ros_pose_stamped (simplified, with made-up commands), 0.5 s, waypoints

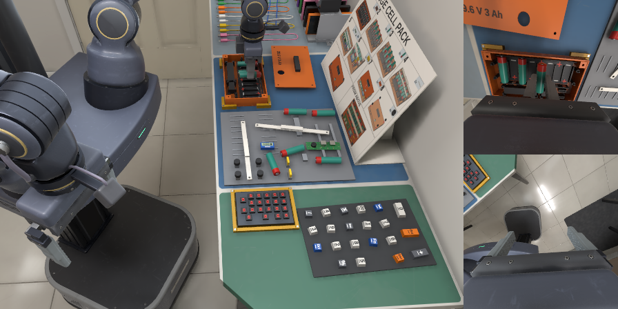R 327 -263 277, 0 0 -100, 0 -100 0, 110. L 319 430 52, 0 0 -100, 45 -89 0, 17. Base. Camera 629 -432 777, -25 58 -77, 92 40 1
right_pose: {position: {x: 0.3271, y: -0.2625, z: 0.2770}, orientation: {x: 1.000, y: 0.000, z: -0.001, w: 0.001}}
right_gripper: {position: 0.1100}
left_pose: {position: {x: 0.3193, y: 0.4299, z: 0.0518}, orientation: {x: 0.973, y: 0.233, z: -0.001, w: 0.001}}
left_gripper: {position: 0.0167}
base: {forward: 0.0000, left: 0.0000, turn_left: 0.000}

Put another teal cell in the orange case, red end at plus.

right_pose: {position: {x: 0.3270, y: -0.2624, z: 0.2771}, orientation: {x: 1.000, y: 0.000, z: -0.001, w: 0.000}}
left_pose: {position: {x: 0.3197, y: 0.4304, z: 0.0327}, orientation: {x: 0.973, y: 0.232, z: 0.000, w: 0.002}}
left_gripper: {position: 0.0000}
base: {forward: 0.0000, left: -0.0001, turn_left: 0.000}
